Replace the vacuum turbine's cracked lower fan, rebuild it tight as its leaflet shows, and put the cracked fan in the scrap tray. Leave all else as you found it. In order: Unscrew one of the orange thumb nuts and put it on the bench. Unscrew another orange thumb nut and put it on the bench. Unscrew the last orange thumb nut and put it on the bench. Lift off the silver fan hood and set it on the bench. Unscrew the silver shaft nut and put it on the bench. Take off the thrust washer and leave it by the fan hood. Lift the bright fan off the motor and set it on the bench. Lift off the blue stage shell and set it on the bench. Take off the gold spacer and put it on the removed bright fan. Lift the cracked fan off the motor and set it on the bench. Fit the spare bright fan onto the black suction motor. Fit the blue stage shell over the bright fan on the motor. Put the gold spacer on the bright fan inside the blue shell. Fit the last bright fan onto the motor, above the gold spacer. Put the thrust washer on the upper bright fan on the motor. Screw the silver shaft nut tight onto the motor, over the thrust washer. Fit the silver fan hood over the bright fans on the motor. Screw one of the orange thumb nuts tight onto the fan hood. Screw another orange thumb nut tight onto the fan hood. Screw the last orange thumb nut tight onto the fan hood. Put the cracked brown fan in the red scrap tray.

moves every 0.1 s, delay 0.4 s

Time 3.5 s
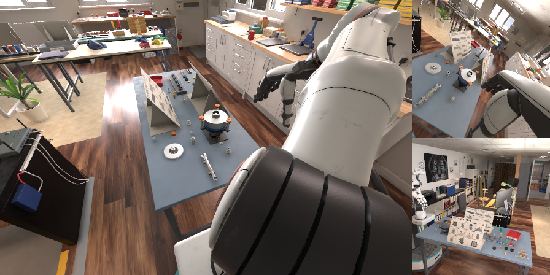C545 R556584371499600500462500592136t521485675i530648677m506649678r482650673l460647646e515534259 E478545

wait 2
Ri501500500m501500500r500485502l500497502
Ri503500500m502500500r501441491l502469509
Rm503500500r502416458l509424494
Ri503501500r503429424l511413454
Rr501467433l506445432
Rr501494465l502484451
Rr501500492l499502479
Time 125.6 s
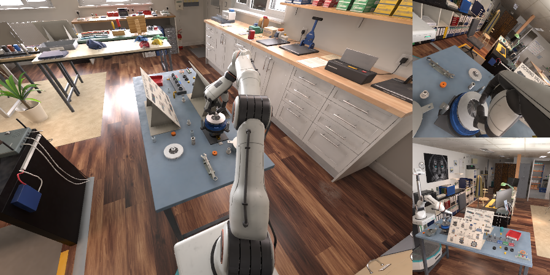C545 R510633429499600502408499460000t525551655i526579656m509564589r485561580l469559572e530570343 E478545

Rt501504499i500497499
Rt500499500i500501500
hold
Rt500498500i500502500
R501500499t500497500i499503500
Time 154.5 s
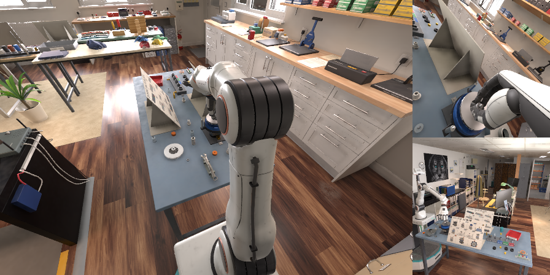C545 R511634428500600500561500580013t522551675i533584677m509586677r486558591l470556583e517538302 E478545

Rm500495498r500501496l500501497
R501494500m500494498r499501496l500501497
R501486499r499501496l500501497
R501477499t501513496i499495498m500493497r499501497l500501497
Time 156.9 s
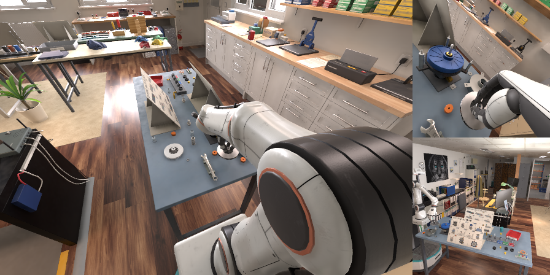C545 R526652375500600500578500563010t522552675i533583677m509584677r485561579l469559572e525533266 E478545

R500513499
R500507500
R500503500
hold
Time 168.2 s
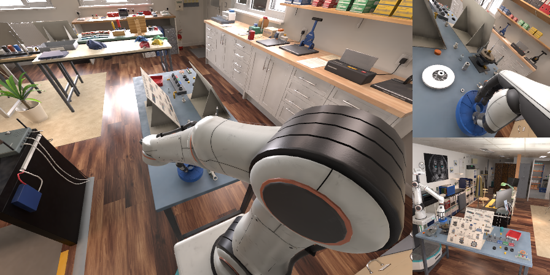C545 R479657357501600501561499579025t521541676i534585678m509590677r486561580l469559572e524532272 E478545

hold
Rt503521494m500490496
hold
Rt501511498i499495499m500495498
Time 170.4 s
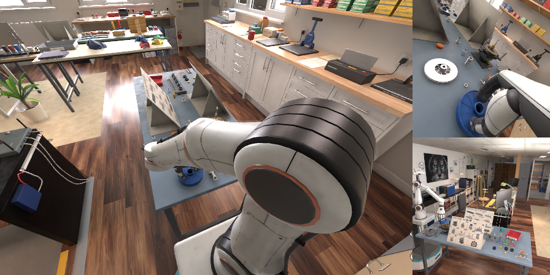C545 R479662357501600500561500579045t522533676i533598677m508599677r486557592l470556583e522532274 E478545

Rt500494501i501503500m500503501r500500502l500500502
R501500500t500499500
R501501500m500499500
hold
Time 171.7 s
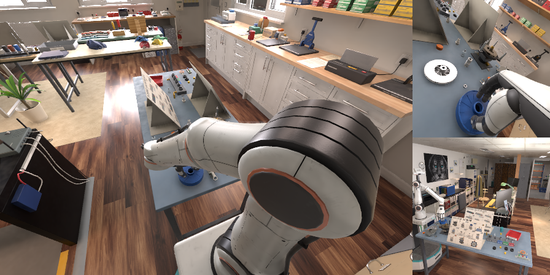C545 R479658357501600500561500579049t521531677i534602678m509602678r486557594l469556585e524532272 E478545

R520475542
R522472547501500500500
R523471549
R524471550
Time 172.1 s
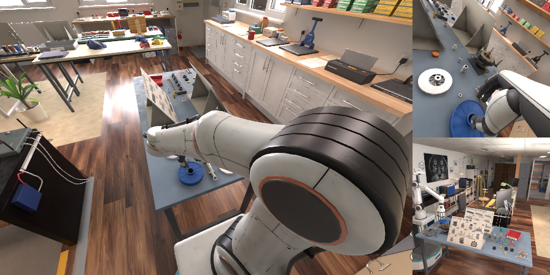C545 R483650366500600499561501579049t521531677i534602678m509602678r486557594l469556585e525532271 E478545

R524471549
R523470549
R522471547
R523473547
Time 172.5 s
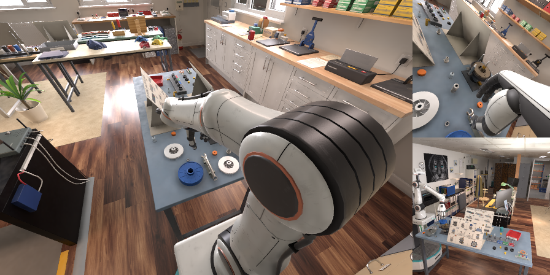C545 R493638387499600498560502580049t521531677i534602678m509602678r486557594l469556585e522532275 E478545

R521479544
R519485539
R516493533
R512500526502500499500
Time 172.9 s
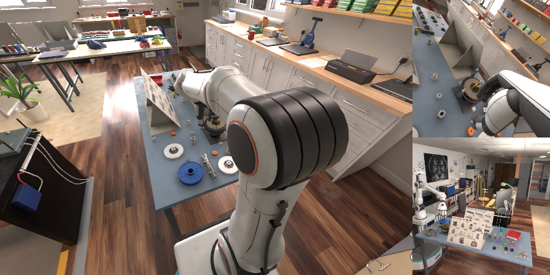C545 R502625409499600498560502580049t521531677i534602678m509602678r486557594l469556585e519534286 E478545

R508509519
R506516513
R504523507
R502528503
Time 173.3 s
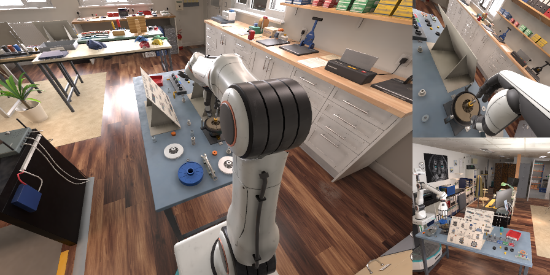C545 R509622424500600499560501580049t521531677i534602678m509602678r486557594l469556585e518536297 E478545

R500528500
R500524499
R500518499
R500511499
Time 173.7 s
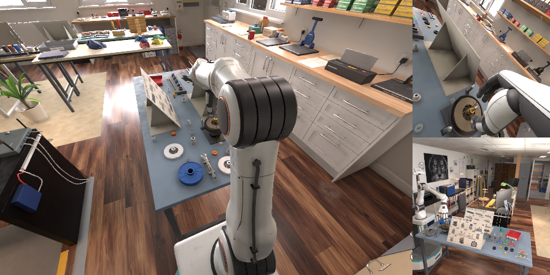C545 R511631428500600499560501580049t521531677i534602678m509602678r486557594l469556585e517538302 E478545

R500505499
hold
hold
hold
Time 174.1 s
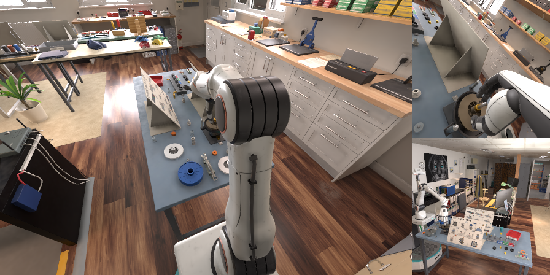C545 R511640428500600500561500580049t521531677i534602678m509602678r486557594l469556585e516539304 E478545

hold
hold
R501498498
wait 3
Rt500503500i500498501m500496500
Rt500509500i500493501m500491500
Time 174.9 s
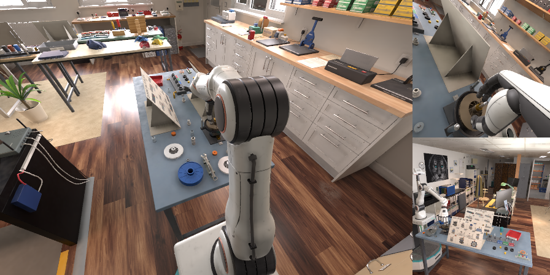C545 R511640428500600500561500580049t521531677i534602678m509602678r486557594l469556585e517539304 E478545

R500499499t500512500i500488500m500487500
Rt500512500i500486500m500487500
Rt500511500i499486500m500487500
Rt500510500i499492500m500494500
Rt500504500i500493499m500494499
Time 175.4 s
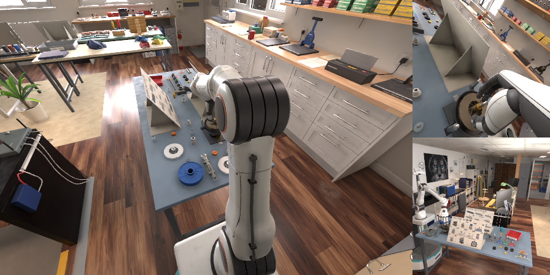C545 R511640428500600500561500580039t521537677i534598679m509596678r486557594l469556585e517539304 E478545

Rt500504500m500499499
Rt500502498i500497499m500496498r500500499l501500499
Rt500506498i499497499m500495498r500501496l501500497
Rt501507497i499497499m499494498r500500496l501501496
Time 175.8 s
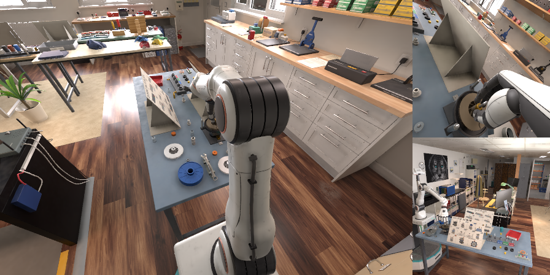C545 R511640428500600500561500580012t521550677i533583679m509584679r486557594l469556585e516539304 E478545

Rr500500496
Ri499497499r500500496l501501496
Rm500495498r500500496
Rr500500496l500501497
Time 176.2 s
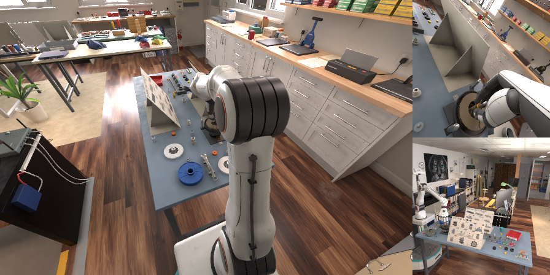C545 R511640428500600500561500580010t521550676i534580678m509583678r486558591l470556583e516539304 E478545

R500498499r499501496l500500497
R500490499
R500481499t500506499r500501496l500501497
R500473499
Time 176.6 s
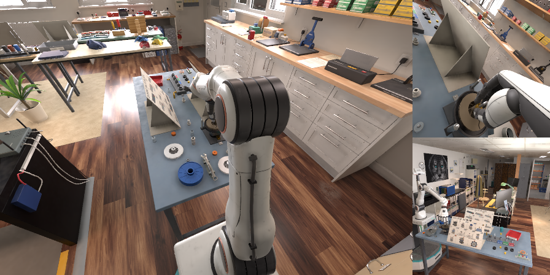C545 R511640428500600500561500580009t522551676i533580678m509582678r486557587l470557579e516539304 E478545

R500471499r500501497l500501497
R501471498r499502498l500501498
R501473496l500501498
R503480490500501500500r499502499
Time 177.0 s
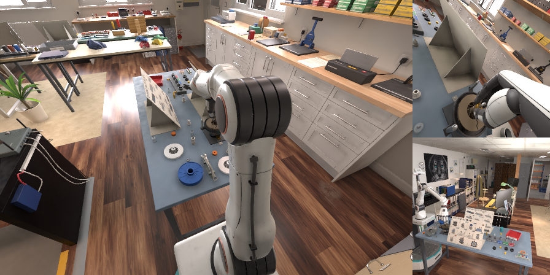C545 R511635428500600500561500580009t521551676i533580678m509582678r486558582l469558575e517538302 E478545

R505488483500502500500
R508498473499504500500
R509506466500505500500
R511515460500505500500
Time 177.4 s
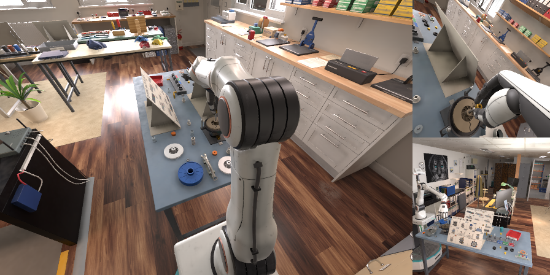C545 R511623427500600500561500580009t521551676i533580678m509582678r486560580l469559573e518537298 E478545

R512522456499505500500m500496498
R513527454499506500500
R513529454499506500500t501507498
R513532455499506500500t501508498i499496499m500495498
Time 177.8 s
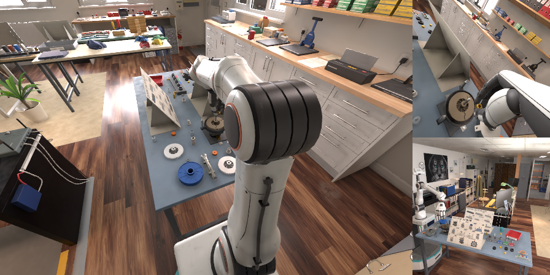C545 R514624415500600501565499576009t521551676i533580678m509582678r485561580l469560572e520534287 E478545

R512533456499506500500t501509497
R512533457499506500500t501510497i499495499
R511531460499505499500i499495498m500494498
R509526466498504499500t501507498i499496498m500495498
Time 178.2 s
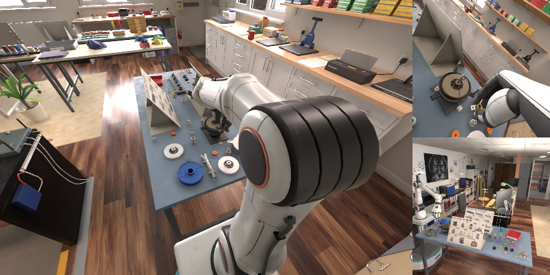C545 R520636395500600501572499570009t521551676i533580678m509582678r485561580l469560572e523532273 E478545

R507521474498503500500t501506498
R505516484499502500500t501507498
R503513491499502500500t501507498i500497499
R500507497t501506498m500496498
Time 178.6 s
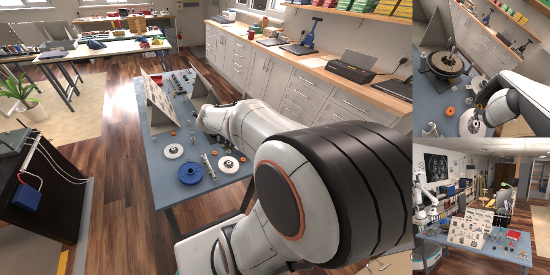C545 R525650377500600501577499564008t521551676i533580678m509582678r485561580l469560572e526533265 E478545

R500502499
hold
hold
hold
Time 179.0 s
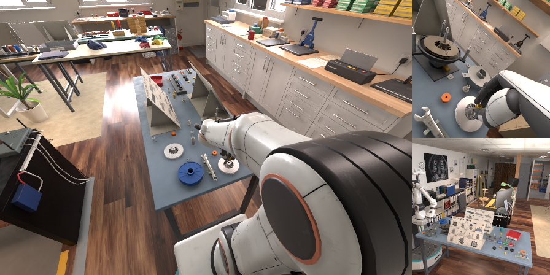C545 R527657370500600500579500561008t521551676i534580677m509581678r485561580l469560572e526533265 E478545

hold
R500500501
hold
R500500501
R500500500
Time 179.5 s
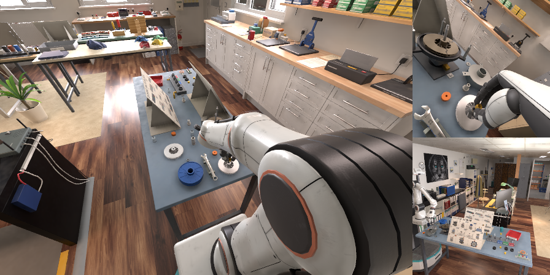C545 R527657370500600500579500561009t521550676i534579677m509581678r485561580l469560572e526533265 E478545

hold
hold
R500506500
R501513500
R501513500
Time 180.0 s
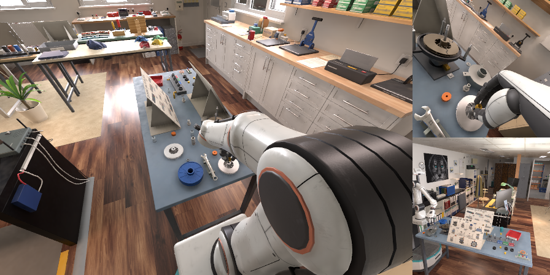C545 R527657371500600500579500561009t521550676i534579677m509581678r485561580l469560572e525533266 E478545

R500509500
R500505500t501509498
Rt501507499
R500501499t501508498
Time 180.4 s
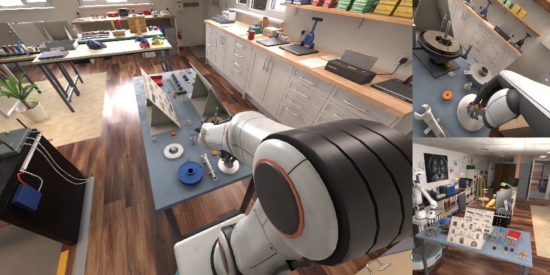C545 R527661371500600500579500561009t521550676i534579677m509581678r485561580l469560572e525532269 E478545

Rt501509497i499497499
Rt501508497
Rt500502500i500499500m500499500
Rt500499501i500501500m500501500
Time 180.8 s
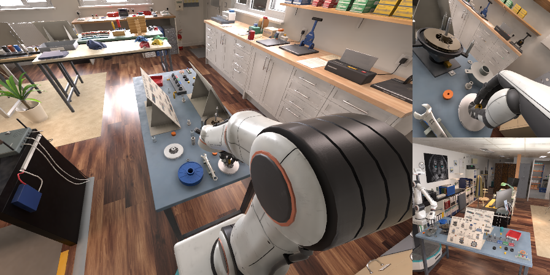C545 R527662371500600500579500561008t522550677i534579677m509581677r485561580l469560572e524532270 E478545

Rt500498500
Rt500498500i500502500m500502500
Rt500498499i500503500m500503500
Rt500495500i500507500m500508501r500499502l500499502
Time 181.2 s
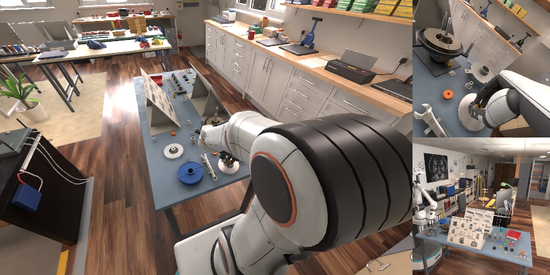C545 R527662371500600500579500561010t521549677i534580678m509581677r485561580l469560572e524532270 E478545

Rt500496500m500509501r501496504
Ri500505500m500509501r500498508l501497507
Rm500502500r500499506l502496506
Rr500500504l501498507
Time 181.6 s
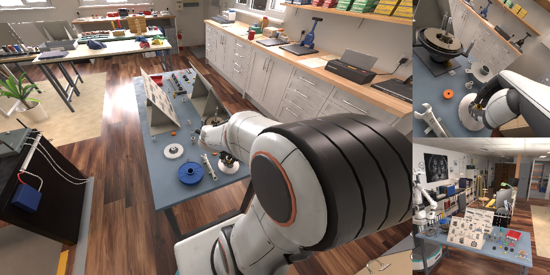C545 R527662371500600500579500561016t521546676i534584677m509583676r485560580l469559573e524532270 E478545

Rm500498500r500500503l501499506
Ri500501501r500500503l500501504
Rr500500503l501500503
Rr500500503
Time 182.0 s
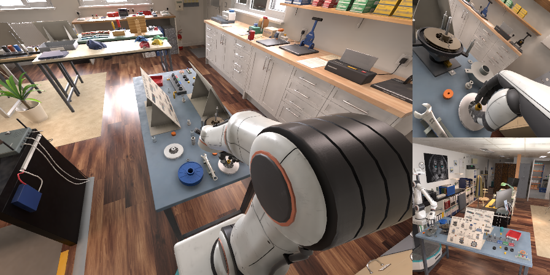C545 R527663371500600500579500561025t521543677i534588677m509590677r486558588l470555580e524532270 E478545

R500498500t500497500i500503500m500503501r500500503
R500490500m500504501
R500481501t500497500i500503500
R499476505500499500500m500502500
R497474512500498500500
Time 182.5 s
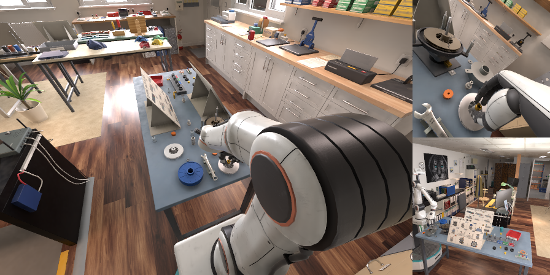C545 R527663371500600500579500561025t521543677i534590678m509589677r486557592l470555585e524532270 E478545

R495473522500497500500
R492472531500496500500
R490468539500495500500
R489465543500494500500
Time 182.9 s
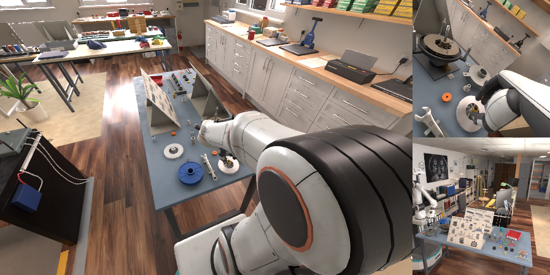C545 R526654373500600500579500562032t521540677i534593678m509593678r486558593l470555585e526533265 E478545

R488463545500494500500
R488464546500494500500
R488468547501494500500
R487472549501494500500
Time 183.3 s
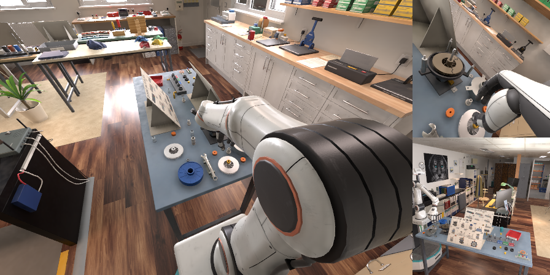C545 R522641387500600500574500567032t521540677i534593678m509593678r486558593l470555585e524532272 E478545

R487480548501494500500
R489489543502494501500
R491498534502495501500
R493505525502496500500
